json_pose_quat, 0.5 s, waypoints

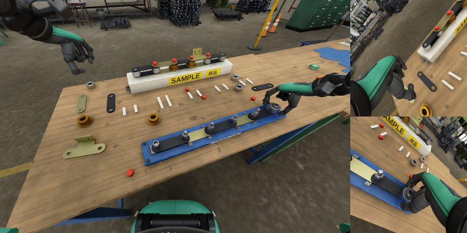R 501 -408 43, -2 1 -100, 94 35 -2, 53, tips 15 13 124, 24 80 125, 6 80 125, -10 41 65, -22 40 58. L 549 304 184, 1 1 -100, -100 0 -1, 29, tips 16 -16 107, 16 -77 107, 6 -43 74, -10 -40 66, -21 -39 60. Base. Head 0 40. Camera 162 0 391, 64 0 -77, 0 -100 0
{"right": {"position": [0.501, -0.408, 0.043], "rotation": [0.013, -0.571, -0.821, 0.001], "gripper": 0.053, "thumb": [0.015, 0.013, 0.124], "index": [0.024, 0.080, 0.125], "middle": [0.006, 0.080, 0.125], "ring": [-0.010, 0.041, 0.065], "little": [-0.022, 0.040, 0.058]}, "left": {"position": [0.549, 0.304, 0.184], "rotation": [0.005, -0.708, 0.706, 0.000], "gripper": 0.029, "thumb": [0.016, -0.016, 0.107], "index": [0.016, -0.077, 0.107], "middle": [0.006, -0.043, 0.074], "ring": [-0.010, -0.040, 0.066], "little": [-0.021, -0.039, 0.060]}, "base": [0.000, 0.000, 0.000], "head": [0.002, 0.697]}

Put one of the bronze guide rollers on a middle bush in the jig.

{"right": {"position": [0.501, -0.406, 0.066], "rotation": [0.009, -0.572, -0.821, -0.001], "index": [0.024, 0.081, 0.125], "ring": [-0.010, 0.040, 0.066], "little": [-0.022, 0.040, 0.059]}, "left": {"rotation": [0.005, -0.709, 0.705, 0.001], "thumb": [0.015, -0.015, 0.108], "index": [0.016, -0.078, 0.108], "middle": [0.006, -0.043, 0.073]}}
